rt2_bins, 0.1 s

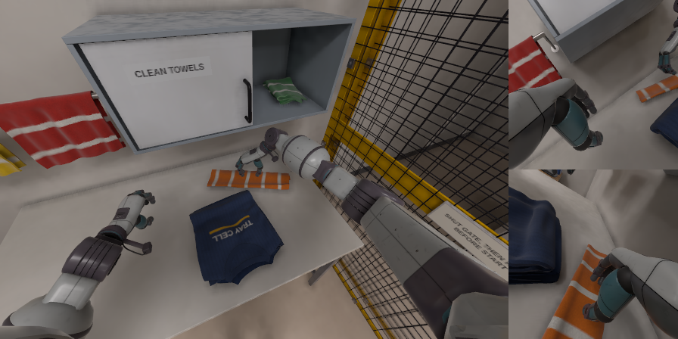R 765 21 62, -1 2 -100, 10 99 2, 56, tips 21 20 153, 30 96 155, 6 97 154. L 471 384 181, 49 8 -87, -86 -15 -50, 43, tips 21 -26 153, 30 -90 154, 6 -89 155. Base. Head 0 46. Camera 117 1 763, 69 0 -72, 0 -100 0

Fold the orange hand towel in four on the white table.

0 127 124 131 129 127 117 152 128 129 128 128 127 128 128 127 128 139 121 125 128 131 126 159 128 128 128 128 128 128 128 128 128 128 128 128 128 128
